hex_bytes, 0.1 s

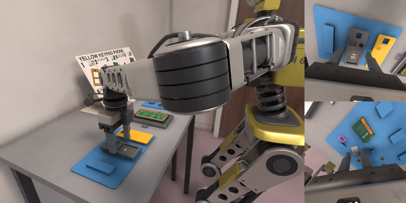R 116 333 818, 0 100 0, -62 0 79, 30. L -108 325 447, 0 100 0, 43 0 90, 66. Base. Camera 362, -1 39 92, 100 2 0

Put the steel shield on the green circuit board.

800800827800800800B9B800800800800800800662800800800
